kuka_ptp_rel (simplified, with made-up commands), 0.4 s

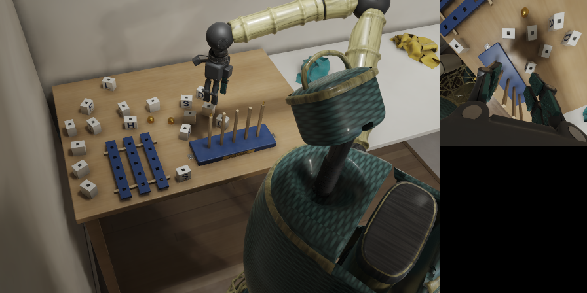R joints 152 54 38 125 -61 -76 42, 568 -281 227, 0 1 -100, 16 -99 -1, 56. Torso joints 587. Base. Camera -58 623 1178, 36 -56 -75, -80 -60 6

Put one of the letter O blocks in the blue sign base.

PTP_REL {A1 -1.42, A2 7.56, A3 -6.48, A4 0.20, A5 -8.83, A6 1.01, A7 -5.29}
